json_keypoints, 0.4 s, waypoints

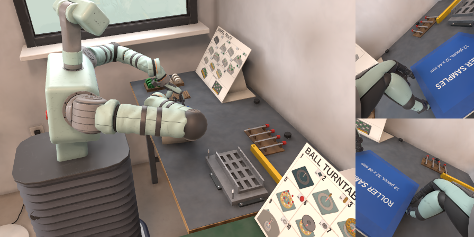R 408 0 856, -3 33 -94, 98 -19 -10, 3, tips 12 28 104, 13 50 105, 5 37 60. L 446 178 869, -13 -16 -98, -98 20 10, 39, tips 10 -4 104, 11 -74 106, 5 -36 61. Base. Camera 111 -1150 1648, 21 82 -53, 96 -29 -6
{"right": {"points": [412.2, -39.7, 969.2, 397.4, 2.5, 857.2, 419.5, -1.8, 854.9], "thumb": [11.9, 28.4, 104.2], "index": [13.1, 50.5, 105.0], "middle": [5.3, 36.8, 60.3]}, "left": {"points": [461.7, 197.9, 986.8, 417.3, 184.1, 872.3, 474.8, 172.5, 866.6], "thumb": [10.5, -3.8, 104.4], "index": [11.4, -74.4, 105.5], "middle": [5.1, -36.3, 61.5]}, "base": [0.0, 0.0, 0.000]}

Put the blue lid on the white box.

{"right": {"points": [409.6, -36.2, 960.7, 393.4, 6.3, 849.1, 416.7, 1.8, 846.5], "thumb": [13.2, 28.1, 104.4], "index": [13.1, 51.0, 105.1], "middle": [5.3, 36.8, 61.2]}, "left": {"points": [459.0, 200.8, 978.6, 413.8, 187.3, 864.3, 472.1, 175.4, 858.3], "thumb": [13.0, -3.6, 104.5], "index": [12.4, -75.3, 105.6], "middle": [5.1, -36.3, 60.8]}, "base": [-0.1, 0.0, 0.000]}
